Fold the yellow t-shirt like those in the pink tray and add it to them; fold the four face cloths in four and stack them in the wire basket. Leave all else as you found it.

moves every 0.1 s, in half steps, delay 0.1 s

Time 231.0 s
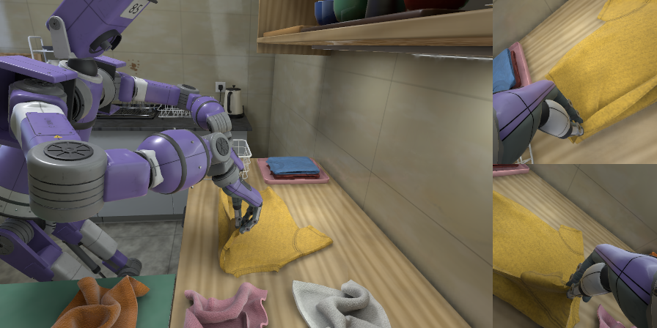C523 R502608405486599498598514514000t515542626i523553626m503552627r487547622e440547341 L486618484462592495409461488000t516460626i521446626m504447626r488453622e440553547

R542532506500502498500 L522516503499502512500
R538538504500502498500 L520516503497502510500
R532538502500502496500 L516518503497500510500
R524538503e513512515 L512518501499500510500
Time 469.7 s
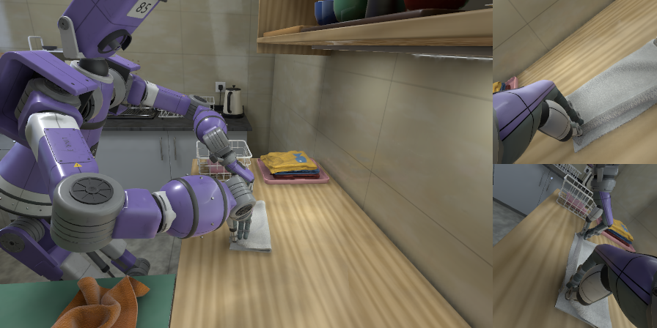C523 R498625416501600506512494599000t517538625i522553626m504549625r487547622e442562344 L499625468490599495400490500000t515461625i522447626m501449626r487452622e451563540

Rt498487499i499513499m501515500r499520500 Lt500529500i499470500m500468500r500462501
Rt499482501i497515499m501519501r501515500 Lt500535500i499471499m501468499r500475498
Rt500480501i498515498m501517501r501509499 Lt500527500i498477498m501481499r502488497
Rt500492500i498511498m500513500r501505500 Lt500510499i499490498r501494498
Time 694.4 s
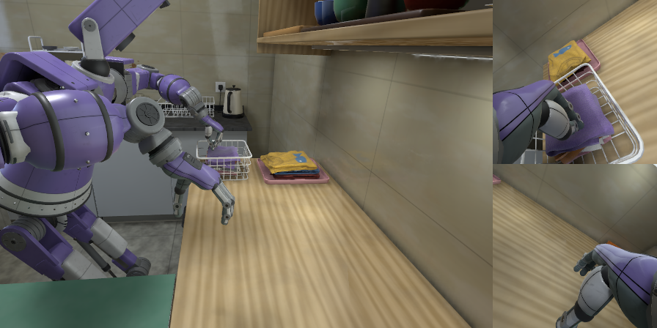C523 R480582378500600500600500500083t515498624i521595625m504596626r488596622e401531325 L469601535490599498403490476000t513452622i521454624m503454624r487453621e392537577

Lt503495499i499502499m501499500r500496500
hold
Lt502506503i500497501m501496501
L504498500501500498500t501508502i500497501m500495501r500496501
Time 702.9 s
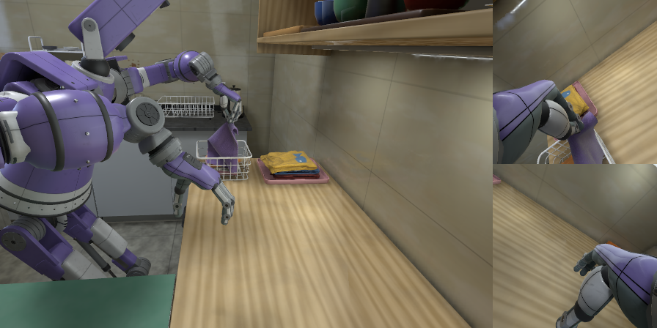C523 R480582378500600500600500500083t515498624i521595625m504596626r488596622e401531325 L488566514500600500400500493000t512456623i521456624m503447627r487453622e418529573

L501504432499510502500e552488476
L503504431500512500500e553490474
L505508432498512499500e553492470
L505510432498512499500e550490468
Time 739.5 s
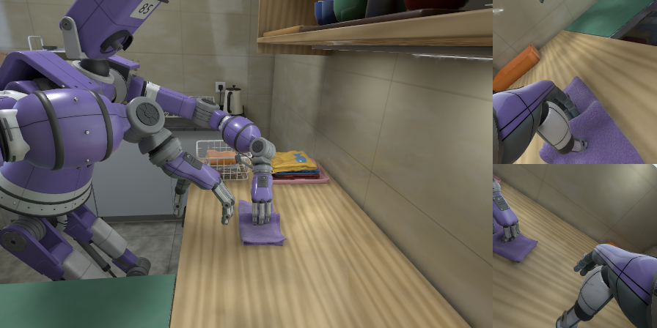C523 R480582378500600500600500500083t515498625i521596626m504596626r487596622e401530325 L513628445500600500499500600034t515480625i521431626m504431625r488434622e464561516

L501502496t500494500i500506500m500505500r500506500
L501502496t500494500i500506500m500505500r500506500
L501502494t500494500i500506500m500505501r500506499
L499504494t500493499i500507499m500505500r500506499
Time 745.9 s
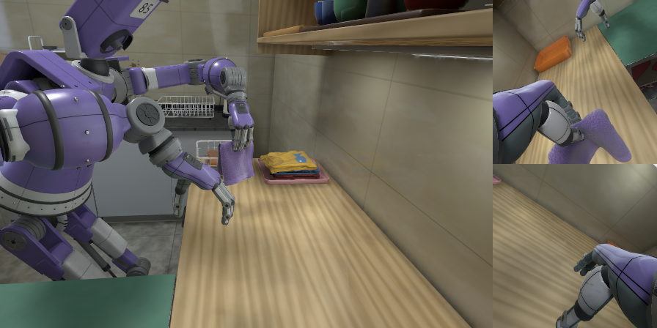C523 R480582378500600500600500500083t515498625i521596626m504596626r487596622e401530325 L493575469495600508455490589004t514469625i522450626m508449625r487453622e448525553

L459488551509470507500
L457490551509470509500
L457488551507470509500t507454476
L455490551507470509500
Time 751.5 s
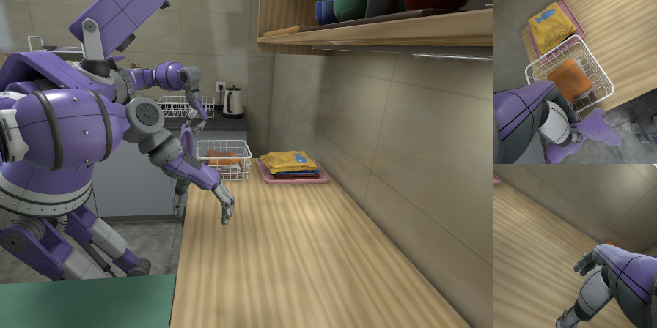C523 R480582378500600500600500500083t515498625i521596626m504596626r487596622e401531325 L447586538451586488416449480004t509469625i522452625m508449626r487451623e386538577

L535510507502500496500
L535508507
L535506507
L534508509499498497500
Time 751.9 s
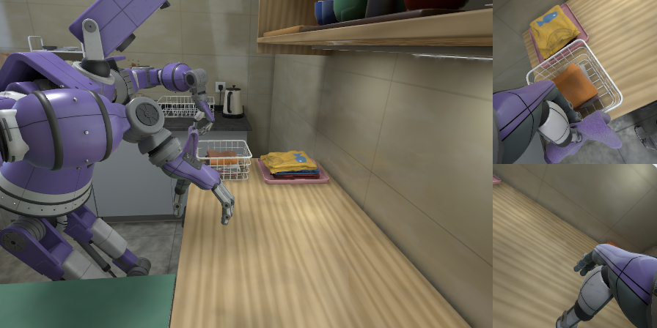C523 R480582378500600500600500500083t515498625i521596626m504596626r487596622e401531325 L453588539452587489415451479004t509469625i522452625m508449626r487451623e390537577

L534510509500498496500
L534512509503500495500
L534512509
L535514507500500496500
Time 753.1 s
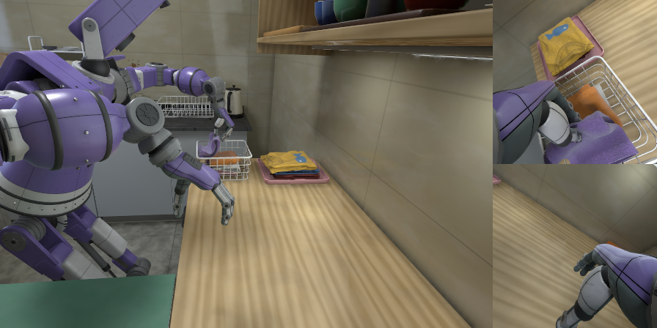C523 R480582378500600500600500500083t515498625i521596626m504596626r487596622e401530325 L475596544461592490411460478004t509468625i522451625m508449626r487451623e404534577

L530516507502500488500
L528516506503500486500
L526518507503500486500
L522520505503500486500
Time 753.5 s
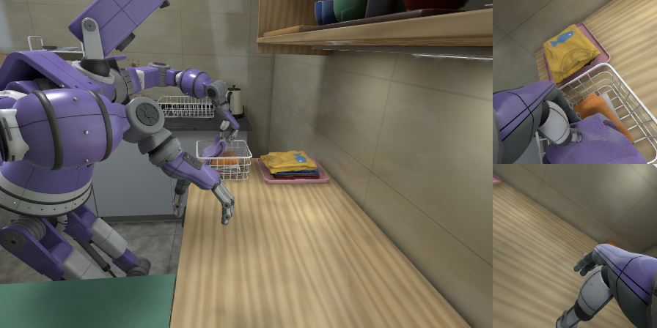C523 R480582378500600500600500500083t515498625i521596626m504596626r487596622e401530325 L482599546469595492408468478004t509468625i522451625m508448626r487451623e406534576

L518518505503500486500
L514516503504500489500
L512514502503500490500
L511512501501500489500m497515492
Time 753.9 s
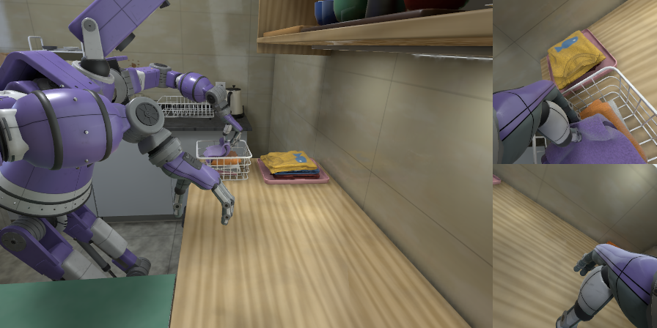C523 R480582378500600500600500500083t515498625i521596626m504596626r487596622e401530325 L486603547478597495405477477003t509468625i522451625m508448626r487451623e406535576

L508510502501500489500
L506508501
L504504502502500496500i496525486m501516491
L502502501t512454476
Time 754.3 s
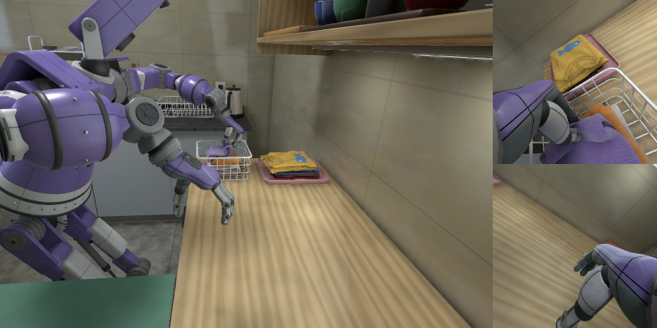C523 R480582378500600500600500500083t515498625i521596626m504596626r487596622e401530325 L488605548484599496404483477004t509468625i521451625m503448627r487451623e406536576

hold
hold
hold
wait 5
L503500499501498494500t510458480i496523488m500514492r501501499
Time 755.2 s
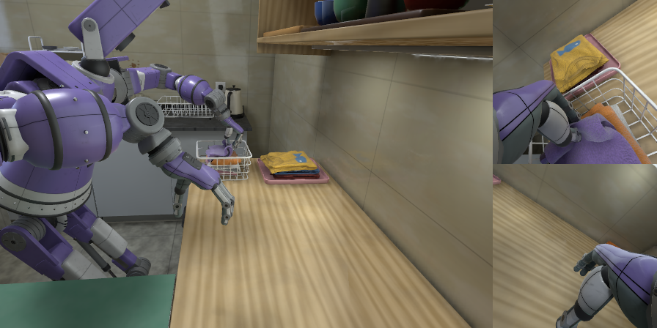C523 R480582378500600500600500500083t515498625i521596626m504596626r487596622e401530325 L488606548484599497404484477003t509468625i522451625m505448627r487451623e406536576

L504502497503500486500t508474491i498508496m500503496r500493500
L503500495503500481500t506498498i499489500m498489498r500488499
L503498495504500480500t505508500i499481500m496487499r501486499
L504496497504500480500t507511500i500482499m498487499r501490498
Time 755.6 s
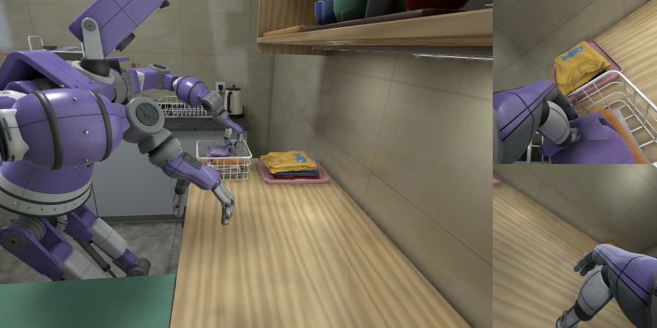C523 R480582378500600500600500500083t515498625i521596626m504596626r487596622e401530325 L489606547495600499403494476010t511466624i521443626m505440625r487441623e404536577

L503496499504500480500t504511501i500486499m499490500r501491499
L503494499506500481500t502504500i500496500m500496500r500495500
L503492499506500481500t499500500i500501500m500501500
L502492501504500484500t499498500i500503500
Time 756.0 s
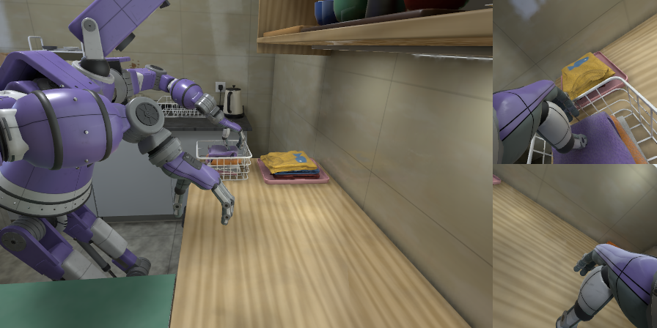C523 R480582378500600500600500500083t515498625i521596626m504596626r487596622e401530325 L491605547509600503403510476034t516477624i521428625m504429625r488431622e400537577

L500490500502500488500i500502500
L500494500502500492500
hold
hold
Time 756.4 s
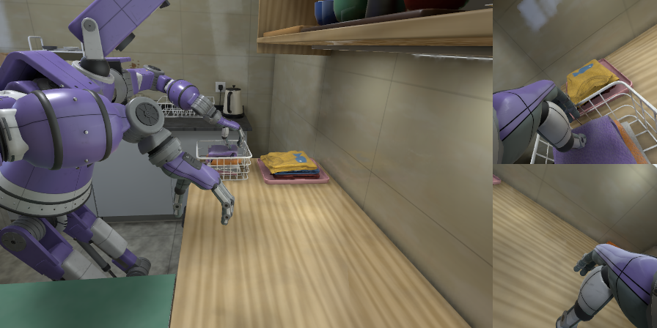C523 R480582378500600500600500500083t515498625i521596626m504596626r487596622e401530325 L491603547518598505404518477030t515475624i521431625m504431625r488430622e397538577

hold
L499494502
L497486501
L498478499
L498472499
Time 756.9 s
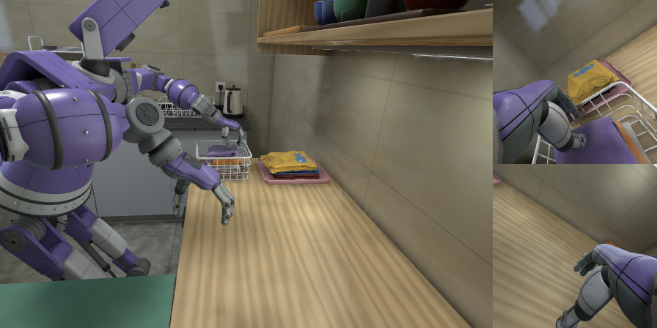C523 R480582378500600500600500500083t515498625i521596626m504596626r487596622e401530325 L491602547517598505404518477030t515475624i521431625m504431625r488430622e397538577

L496468498499502502500
L496466498498506504500
L496466495499510506500
L495466493498514508500
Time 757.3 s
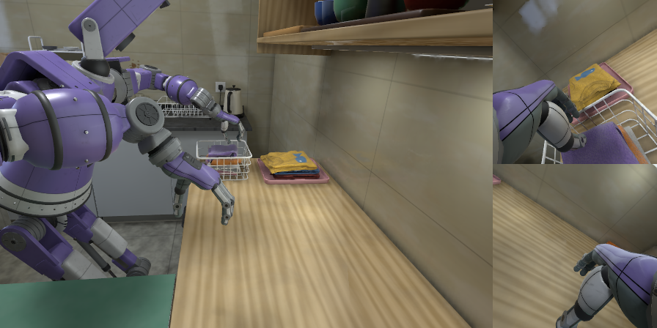C523 R480582378500600500600500500083t515498625i521596626m504596626r487596622e401530325 L490595547516599504404517478030t515475624i521431625m504431625r488430622e394537577

L494468490499514511500
L495468488499514511500
L496470486500514509500
L494474485498512508500
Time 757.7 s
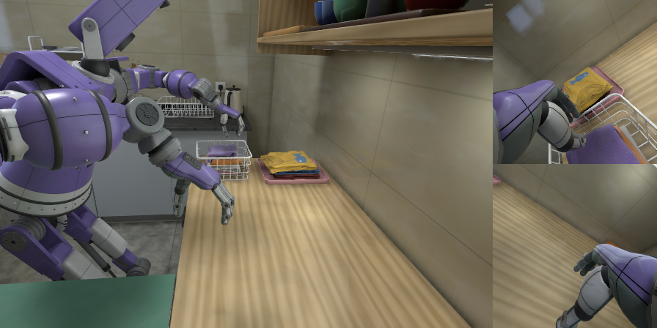C523 R480582378500600500600500500083t515498625i521596626m504596626r487596622e401530325 L489588545510599502401510488030t515475624i521431625m504431625r488430622e394536577

L495480488499510506500
L496486491500506504500
hold
hold
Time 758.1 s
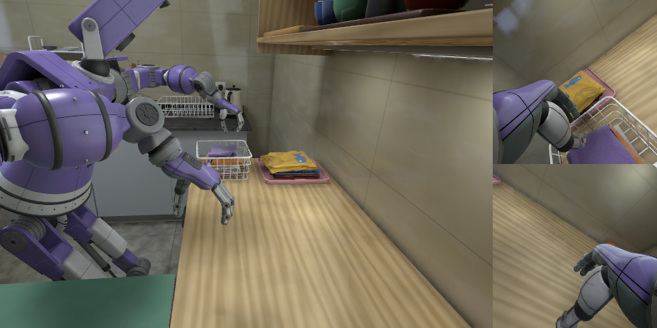C523 R480582378500600500600500500083t515498625i521596626m504596626r487596622e401530325 L488583542505600501400505496030t515475624i521431625m504431625r488430622e394536577

hold
L496496498499502502500t500506500i500494500m500494500r500494500
L494490499t500512500i500489500m500488500r500488500
L489484499t500516500i500484500m500484500r500487500
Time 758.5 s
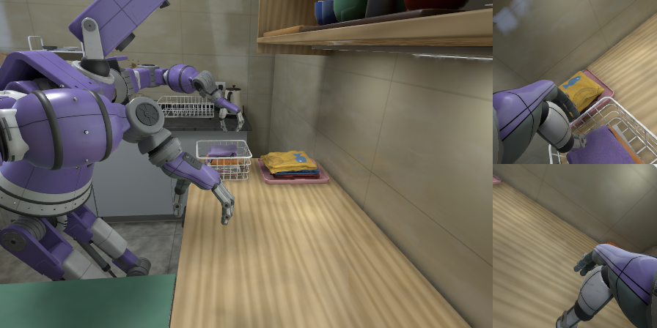C523 R480582378500600500600500500083t515498625i521596626m504596626r487596622e401530325 L487583542504600500400504496036t515478624i521427625m504428625r488427622e394536577

L486480497501500503500t500517500i500483500m500483500r500484500
L481474497500502504500t500516500i500484500m500484500r500484500
L479472497500502504500
L474470497500502504500i500496500
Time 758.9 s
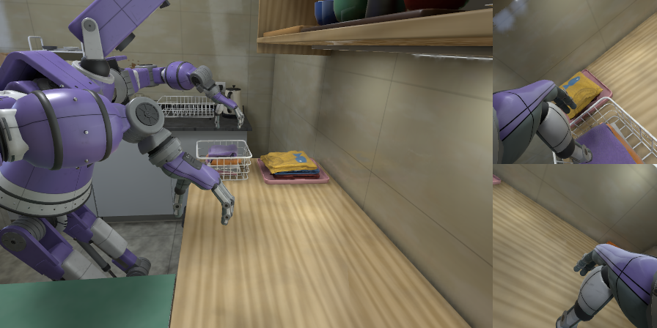C523 R480582378500600500600500500083t515498625i521596626m504596626r487596622e401530325 L484578541502600500400502497078t515499625i521406626m504407625r488407622e393536577

L472472496499502506500
L471472495499504506500
L471472495502504505500
L471472495502502505500
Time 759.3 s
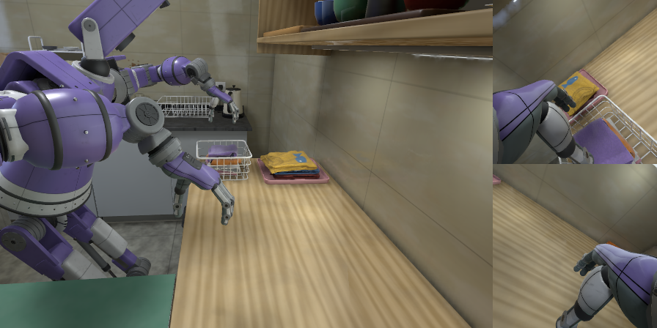C523 R480582378500600500600500500083t515498625i521596626m504596626r487596622e401530325 L477571540498600500400498500083t515502624i521404625m504404625r488404622e389536577

L469474494499502506500
L469478494499504506500e488508498
L467478493499504506500e489508499
R500500500 L466478495501502507500e488506498
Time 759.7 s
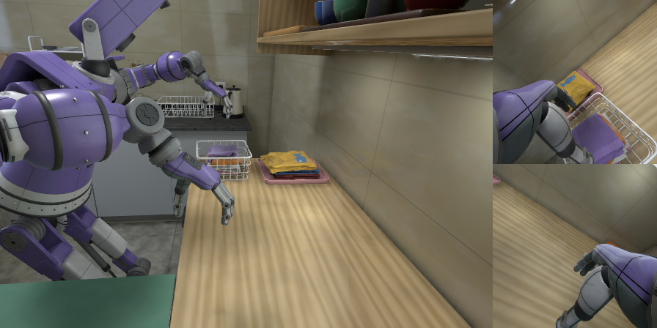C523 R480582378500600500600500500083t515498625i521596626m504596626r487596622e401530325 L471567539495600500400495502083t515502624i521404626m504404625r488404622e387536577

L466476495502502505500e488504498
L466482495500502504500e488504498
L466482495499502506500e488504498
L471486495500504504500e490504497
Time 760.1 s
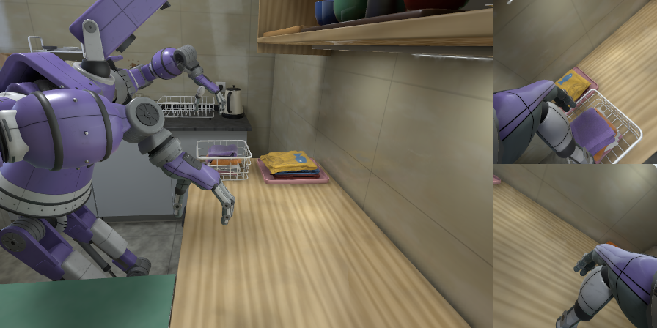C523 R480582378500600500600500500083t515498625i521596626m504596626r487596622e401531325 L463562538491600500400491503083t515502624i521404626m504404625r488404622e384538577

L475490496500504504500e493506496
L481492497
L487494500501500503500
L494498499
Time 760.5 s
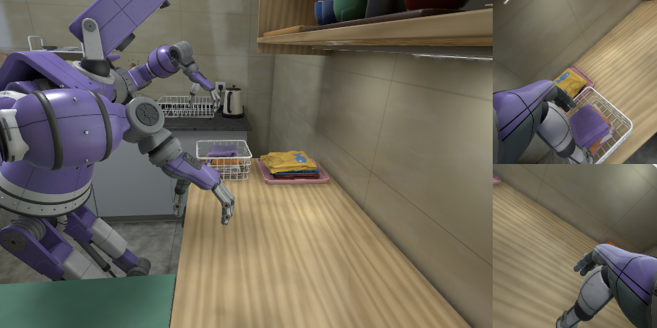C523 R480582378500600500600500500083t515498625i521596626m504596626r487596622e401530325 L458560537489599500401489505083t515502624i521404626m504404625r488404622e382539577

L498498499
hold
hold
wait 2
Re500502500 Le494488499
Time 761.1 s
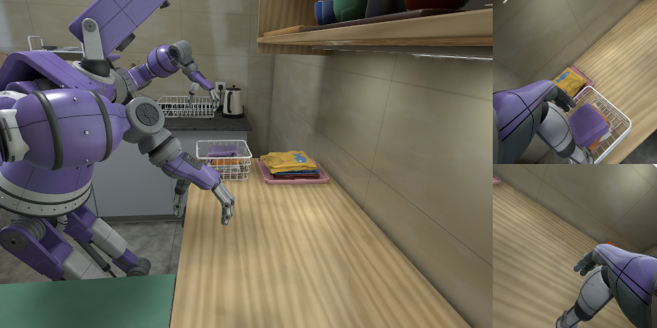C523 R480582378500600500600500500083t515498625i521596626m504596626r487596622e401530325 L458560537488599501401488505083t515502624i521404626m504404625r488404622e382539577

Re499502502 Le489480499
hold
Le490484497
Le488478498
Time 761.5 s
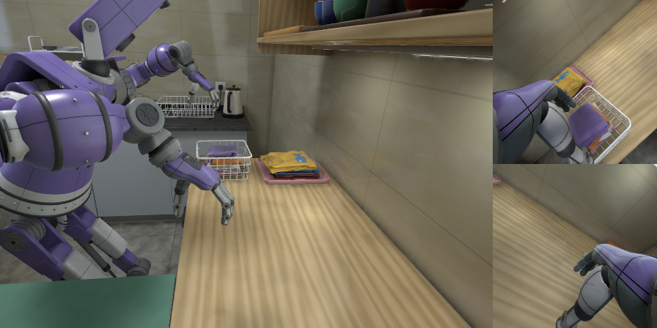C523 R480582378500600500600500500083t515498625i521596626m504596626r487596622e401531325 L458560537488599501401488505083t515502624i521404626m504404625r488404622e380536577

Le489476496
Le490480497
Le489476496
Le487472495
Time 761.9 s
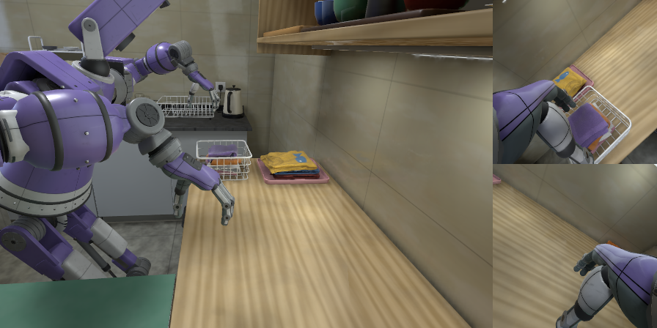C523 R480582378500600500600500500083t515498625i521596626m504596626r487596622e401530325 L458560537488599501401488505083t515502624i521404626m504404625r488404622e378530576

Le487472495
Le487472495
Le486466492
Le485460490
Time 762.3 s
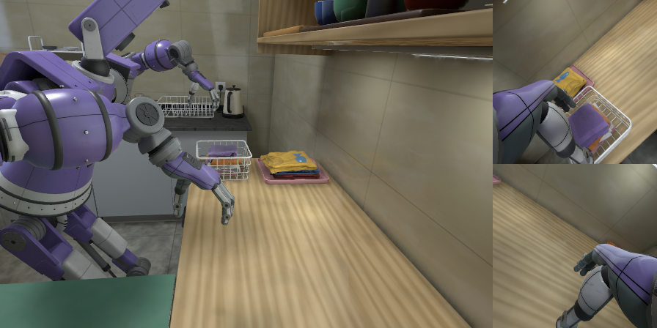C523 R480582378500600500600500500083t515498625i521596626m504596626r487596622e401530325 L458560537488599501401488505083t515502624i521404626m504404625r488404622e376526575

Le484456487
Le484450484
Le483446481
L501500503e484446480
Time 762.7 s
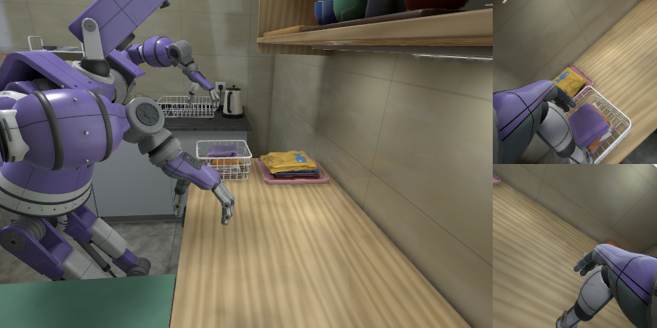C523 R480582378500600500600500500083t515498625i521596626m504596626r487596622e401530325 L458560537488599501401488505083t515502624i521404626m504404625r488404622e372513572

L500502512498502499500e486466483
L502500522499504497500
L503500531498506495500
L506502540498508495500
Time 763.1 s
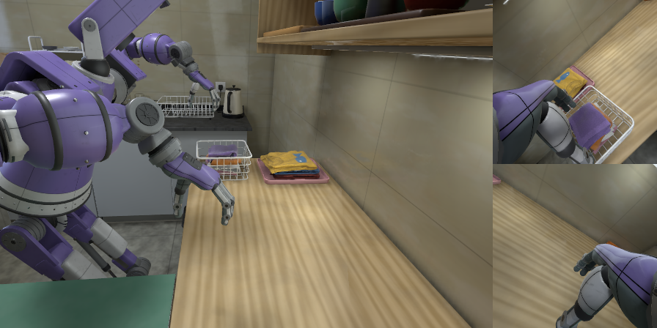C523 R480582378500600500600500500083t515498625i521596626m504596626r487596622e401530325 L458560540489599501401489507083t515502624i521404626m504404625r488404622e370509569

L508506548498510495500
L511508556498512492500
L512512561499514490500
L514516567499514490500
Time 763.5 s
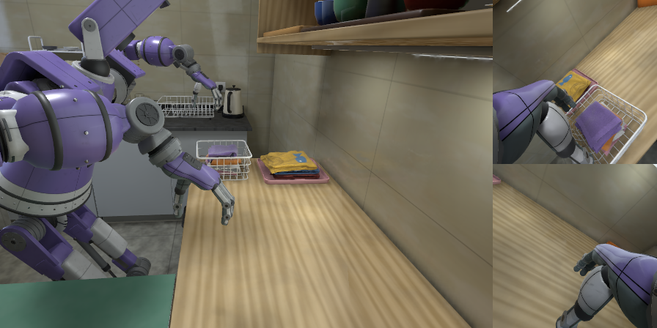C523 R480582378500600500600500500083t515498625i521596626m504596626r487596622e401530325 L460561553496600499401496516083t515502624i521404626m504404625r488404622e366512569

L515520568499516490500
L516522566499516490500
L519526565498516487500
L520530563498518487500
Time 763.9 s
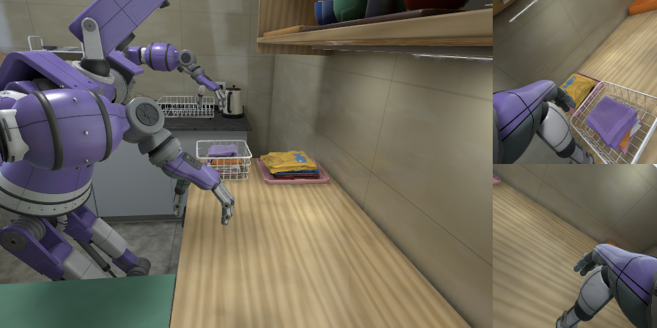C523 R480582378500600500600500500083t515498625i521596626m504596626r487596622e401530325 L464565565502600498404503526083t515502624i521404626m504404625r488404622e366516571

L521534562498518487500
L523536558498518487500
L523540554497518485500
L525546550493518483500
